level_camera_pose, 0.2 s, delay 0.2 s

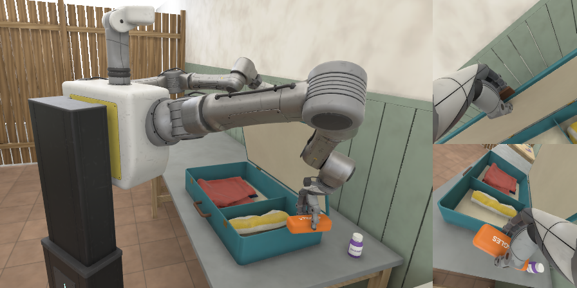R 319 502 799, -1 99 -15, -15 15 98, 48, tips 12 10 134, 25 74 136, 6 75 136, -11 74 132. L 256 221 1172, 23 97 10, -89 25 -37, 25, tips 15 -31 134, 25 -72 135, 7 -72 135, -11 -72 132. Base. Camera 685, 1 30 95, 100 -5 0
R580626450499599485485515598048t500500500i500500500m500500500r500500500 L564555543523597510411525463025t500500500i500500500m500500500r500500500 B500500500

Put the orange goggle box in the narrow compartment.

R570627464500598482474518595033t501523497i499488497m500492497r500496499 L571554546525596511411527464023t500499500i500500501
